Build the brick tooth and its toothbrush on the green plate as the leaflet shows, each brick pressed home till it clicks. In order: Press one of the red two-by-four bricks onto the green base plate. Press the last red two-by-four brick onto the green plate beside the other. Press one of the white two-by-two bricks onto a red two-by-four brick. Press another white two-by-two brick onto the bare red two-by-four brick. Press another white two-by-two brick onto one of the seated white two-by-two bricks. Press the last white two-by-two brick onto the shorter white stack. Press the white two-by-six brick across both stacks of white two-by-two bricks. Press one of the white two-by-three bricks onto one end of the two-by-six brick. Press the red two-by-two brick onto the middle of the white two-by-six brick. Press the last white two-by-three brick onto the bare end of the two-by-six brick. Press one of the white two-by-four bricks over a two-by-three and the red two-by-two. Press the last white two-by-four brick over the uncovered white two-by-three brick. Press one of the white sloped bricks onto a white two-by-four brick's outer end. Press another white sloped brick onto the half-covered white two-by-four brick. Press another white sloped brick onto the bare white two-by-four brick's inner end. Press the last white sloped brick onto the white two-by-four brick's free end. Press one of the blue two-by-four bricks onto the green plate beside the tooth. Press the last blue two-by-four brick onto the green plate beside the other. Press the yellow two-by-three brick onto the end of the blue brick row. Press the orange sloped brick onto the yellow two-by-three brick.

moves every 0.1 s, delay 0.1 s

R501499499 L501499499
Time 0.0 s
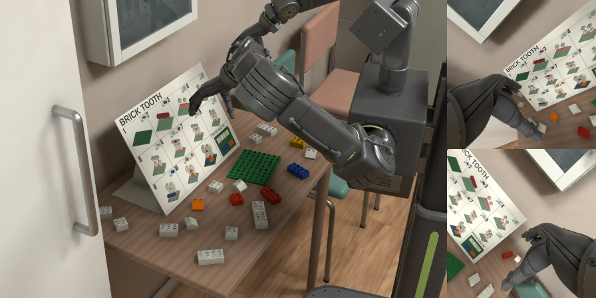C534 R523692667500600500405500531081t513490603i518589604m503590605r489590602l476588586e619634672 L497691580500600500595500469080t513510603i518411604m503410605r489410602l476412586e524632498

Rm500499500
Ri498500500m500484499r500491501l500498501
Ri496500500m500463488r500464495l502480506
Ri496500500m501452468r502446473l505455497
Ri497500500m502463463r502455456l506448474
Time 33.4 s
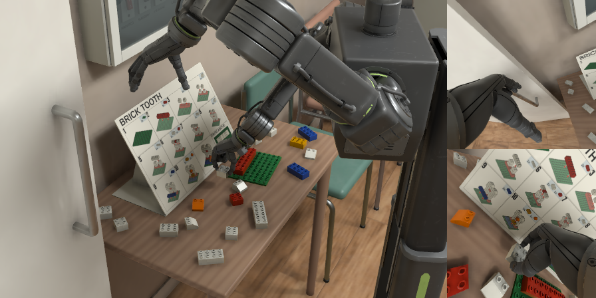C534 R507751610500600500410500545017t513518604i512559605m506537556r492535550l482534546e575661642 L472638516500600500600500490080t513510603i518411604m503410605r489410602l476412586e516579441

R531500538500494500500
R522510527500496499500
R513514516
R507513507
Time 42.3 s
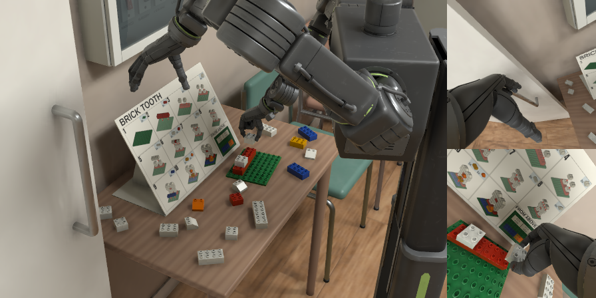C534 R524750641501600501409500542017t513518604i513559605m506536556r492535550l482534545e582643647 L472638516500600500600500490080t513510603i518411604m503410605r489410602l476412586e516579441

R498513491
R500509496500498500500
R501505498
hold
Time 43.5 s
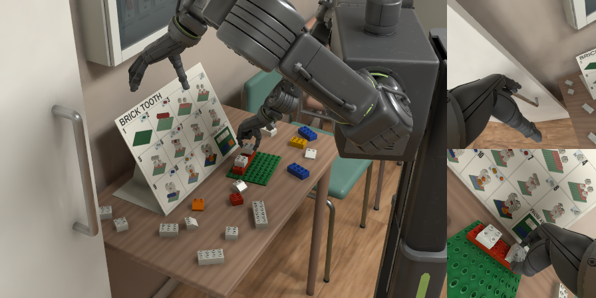C534 R523754638500600500408500538017t513518604i513559605m506536556r492535550l482534545e582648646 L472638516500600500600500490080t513510603i518411604m503410605r489410602l476412586e516579441

R501503500
R501503500
hold
R501501499
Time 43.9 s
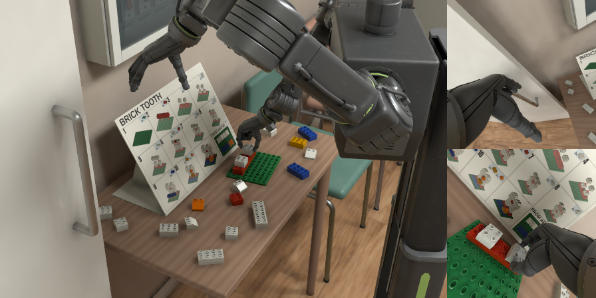C534 R523755638499600500408499538017t513518604i513559605m506536556r492535550l482534545e582649646 L472638516500600500600500490080t513510603i518411604m503410605r489410602l476412586e516579441

hold
hold
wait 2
R501503499t502515497i502486496m500500501r500500501l500500501
R501506499t503529490i504473489
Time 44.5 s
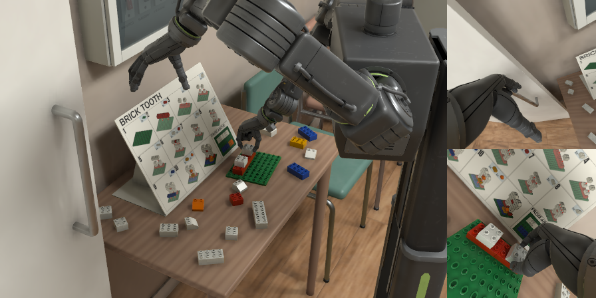C534 R523756638499600500408499538016t513519604i513558605m506536556r492535550l482534545e582649646 L472638516500600500600500490080t513510603i518411604m503410605r489410602l476412586e516579441

R501509499t505540481i507462479m500501499r500501499l500500499
R501510499t505540480e496508498
R501509499m500500498r500500498
R500508499t505539481m500500498r499501498l500501498
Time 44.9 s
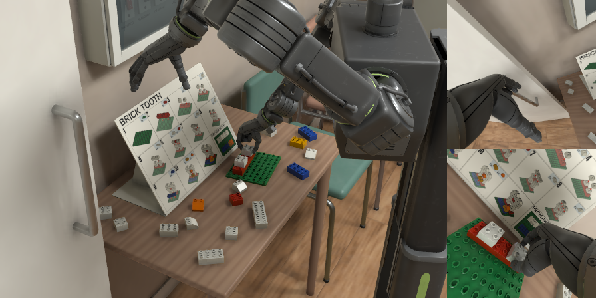C534 R523757638499600500408499538014t512521604i513558605m506537555r492535549l482534544e581650646 L472638515500600500600500490080t513510603i518411604m503410605r489410602l476412586e516579441

Rt506538481i507462479
hold
hold
R501503500t502521493i503479493
R501500500t500500501i500500501
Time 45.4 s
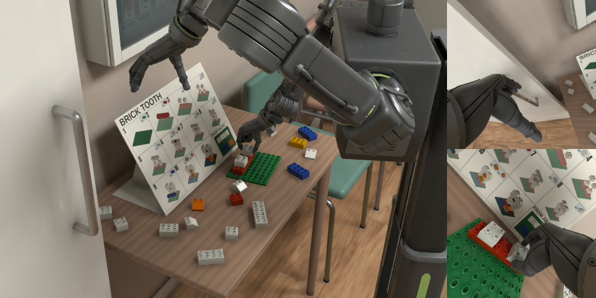C534 R523757638499600500408499538014t512521604i513558604m506537554r491536547l482535543e581650646 L472638515500600500600500490080t513510603i518411604m503410605r489410602l476412586e516579441

R501499500t500499500i500501500
R501498500t500499500i500502500
R501496499t500499499
R501493499t500498500i500502500
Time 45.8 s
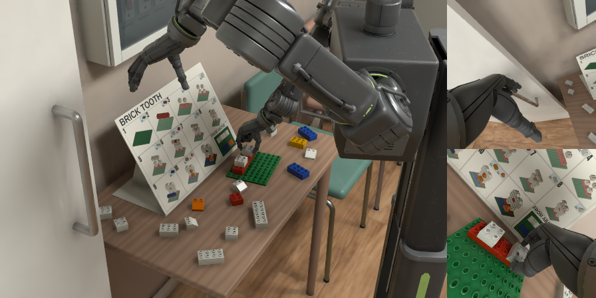C534 R523757638499600500408499538019t512518604i512561605m506537554r491536547l482535543e581649646 L472638516500600500600500490080t513510603i518411604m503410605r489410602l476412586e516579441

R501487498t500490500i500509500m500499503r500498502l500500502
R500480497500498500500i500512500m500500505r500499503l500498504
R498470487500493500500i500509500r500498506l500499503
R496463475500485500500t501497500i500502500m500500505l501498504
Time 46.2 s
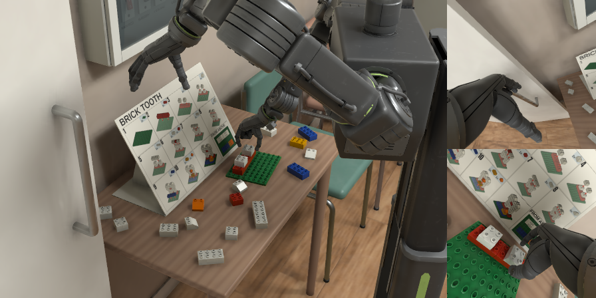C534 R522750636499600500406499534033t512509604i512572605m506537558r491534552l481534546e581645647 L472638516500600500600500490080t513510603i518411604m503410605r489410602l476412586e516579441

R493466457500475500500m500500504r500500503l501500502
R491475443500467500500r500500502
R490486434500462500500r500500502l500500501
R490493431500460500500l500499502
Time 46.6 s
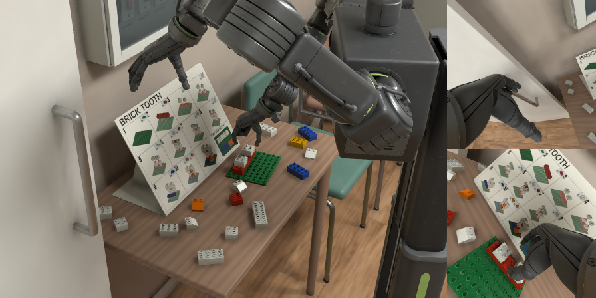C534 R520742621500600500400500505033t513508604i512570605m506537562r491534554l482534548e581640648 L472638516500600500600500490080t513510603i518411604m503410605r489410602l476412586e516579441

R490497430500460500500
R490499430500461500500
R490500430499462500500
R490500431499462500500
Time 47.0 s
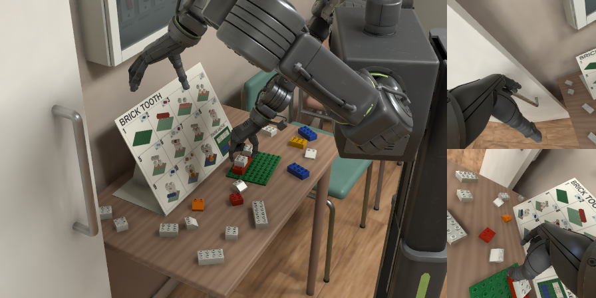C534 R516742596500600501409500458033t513508604i512570605m506537562r491534555l482533550e578648646 L472638516500600500600500490080t513510603i518411604m503410605r489410602l476412586e516579441

R490501430499462500500
R490502430499460501500e453523487
R491504429500459501500e442519483
R491505430500458500500e432515477
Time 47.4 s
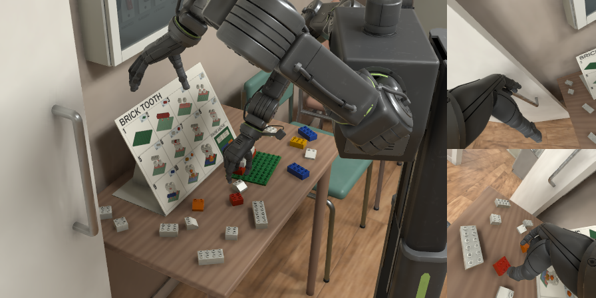C534 R513743577500600500432499427033t513508604i512570605m506537562r491534555l482533550e565656643 L472638516500600500600500490080t513510603i518411604m503410605r489410602l476412586e516579441

R491508431500457500500
R491512434500457500500
R492522444500461500500
R494531456501468500500
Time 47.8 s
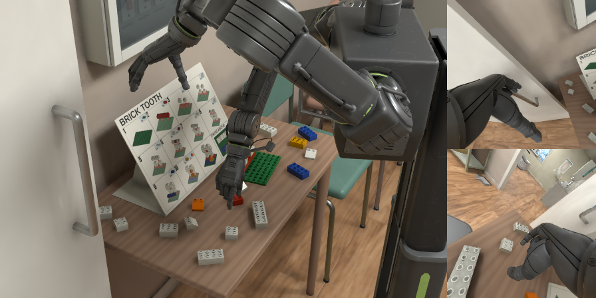C534 R510747555500600499472499404033t513508604i512570605m506537562r491534555l482533550e540659632 L472638516500600500600500490080t513510603i518411604m503410605r489410602l476412586e516579441

R495531473501480501500
R497526486501490501500e477510474
R500516495e492509487
R502508498e498506494
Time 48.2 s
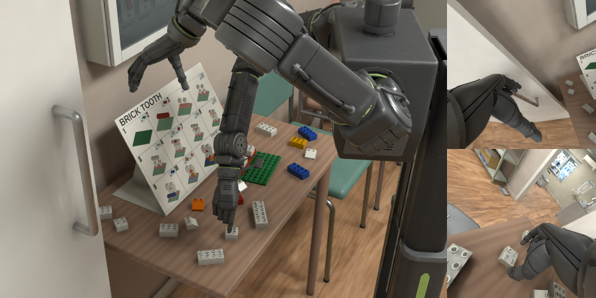C534 R508756548500600500490500401033t513508604i512570605m506537562r491534555l482533550e529661621 L472638515500600500600500490080t513510603i518411604m503410605r489410602l476412586e516579441

Re500503498
hold
hold
hold
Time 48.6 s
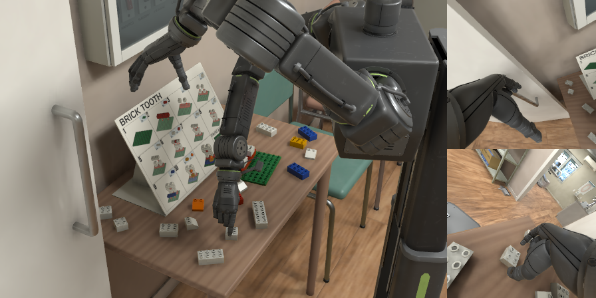C534 R509757548500600500490500401033t513508604i512570605m506537562r491534555l482533550e529662621 L472638516500600500600500490080t513510603i518411604m503410605r489410602l476412586e516579441

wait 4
R502500500
hold
hold
hold
R502505500500499500500t500504500i500497500
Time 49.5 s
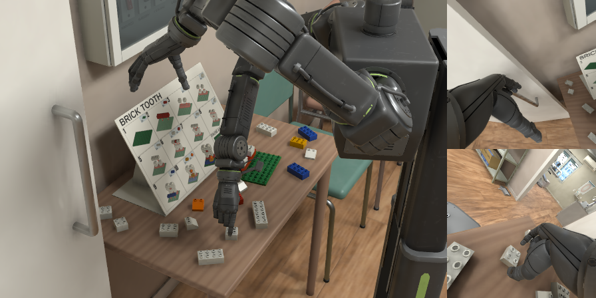C534 R509757549500600500490500401033t513508604i512570605m506537562r491534555l482533550e529662621 L472638516500600500600500490080t513510603i518411604m503410605r489410602l476412586e516579441

R503511500t500506500i500495500e502509496
R503515500500499500500i500495500e505513495
R503515499t500505500i500495500e507515496
R502510500i500495500
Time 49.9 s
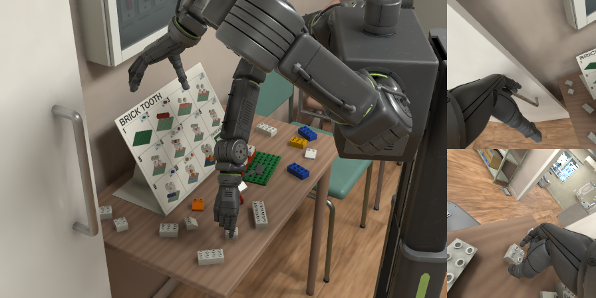C534 R509761549500600500491500400025t513514604i512565605m506537562r491534555l482533550e530665620 L472638516500600500600500490080t513510603i518411604m503410605r489410602l476412586e516578441

Rt500504500
Ri501497500
R501500499t501516497i502485497m500500499r500500498l501501499
Rt500500501i500499500m499500501r501500500l501500500
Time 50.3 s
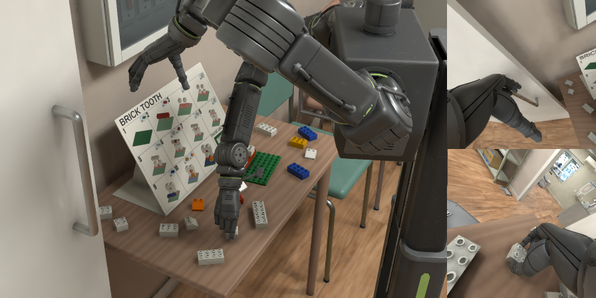C534 R510763549500600500491500400016t513519604i513559605m506537561r491534555l482533549e531667620 L472638516500600500600500490080t513510603i518411604m503410605r489410602l476412586e516579441

Rt501508499i501491498m500500499r500500499l501500499
Rt501513497i502487497m500500497r500500498l500500498
Rt501511498i501490498m500500497
Rt500508499i500492499m500500497r500500498l501500498
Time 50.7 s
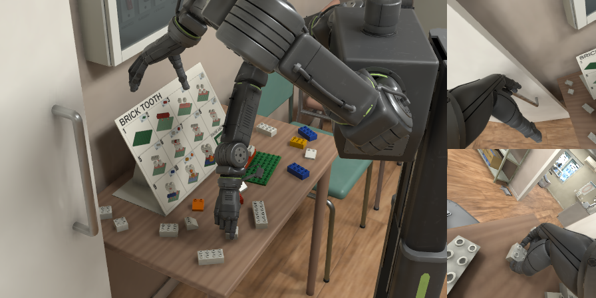C534 R509763549500600500491500400016t513519604i514559605m505537559r492534553l482533548e531667620 L472638516500600500600500490080t513510603i518411604m503410605r489410602l476412586e516579441

Rt500505499i500494499m500500497r500500498l501501498
R501495500t500504499i500495499r500500498
R501487502500501500500m500500498r500500498
R502479510500507500500i500496499r500501498l500500499
